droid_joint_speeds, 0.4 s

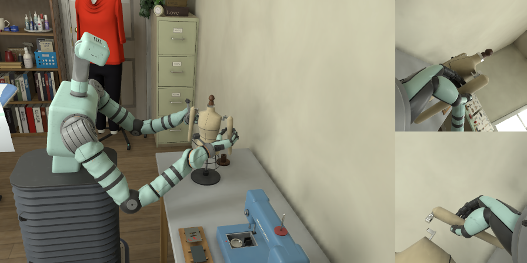R joints 38 20 -4 98 22 -16 112, 660 -167 280, 51 78 36, 83 -56 2, 19, tips 13 23 104, 18 54 106, 4 54 105. L joints 50 14 -10 81 134 -71 58, 533 -21 275, -54 -76 35, -80 60 7, 18, tips 13 -22 104, 18 -53 106, 4 -52 105. Torso joints 205. Base. Camera 235 -1340 860, 22 88 -43, 98 -21 6

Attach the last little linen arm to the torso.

[0.00, 0.00, 0.00, 0.00, 0.00, 0.00, 0.00, 0.95, 0.000, 0.000, 0.000, 0.000, 0.000, 0.000, 0.000, 0.000, 0.000, -0.02, -0.01, 0.00, -0.02, 0.01, -0.01, -0.03, 0.96, 0.000, 0.000, 0.000, 0.000, 0.000, 0.000, 0.000, 0.000, 0.000, 0.000, 0.000, 0.000, 0.000]
